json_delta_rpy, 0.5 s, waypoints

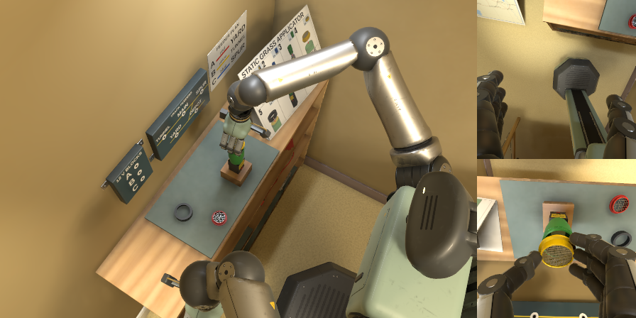R 580 -205 224, 8 0 -100, -3 100 -1, 39, tips 0 -28 145, 23 25 146, 0 29 147, -23 23 146. L 409 262 346, 0 0 -100, 0 -100 0, 126, tips 0 76 145, 23 -74 147, 0 -74 147, -23 -74 147. Base. Camera 300 349 1234, 21 -43 -88, -90 -44 0

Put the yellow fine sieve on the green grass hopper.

{"right": {"position": {"x": 0.0, "y": 0.0, "z": -2.0}, "rotation": {"roll": 0.1, "pitch": 0.2, "yaw": 0.1}, "grip": 0.19, "thumb": {"thumb_x": 0.0, "thumb_y": 3.0, "thumb_z": -1.0}, "index": {"index_x": 0.0, "index_y": 0.6, "index_z": 0.0}, "middle": {"middle_x": 0.0, "middle_y": -5.0, "middle_z": -1.0}, "ring": {"ring_x": 0.0, "ring_y": 0.6, "ring_z": 0.0}}, "left": {"position": {"x": 0.1, "y": 0.2, "z": 0.1}}, "base": {"forward": 0.0, "left": -0.4, "turn_left": 0.0}}
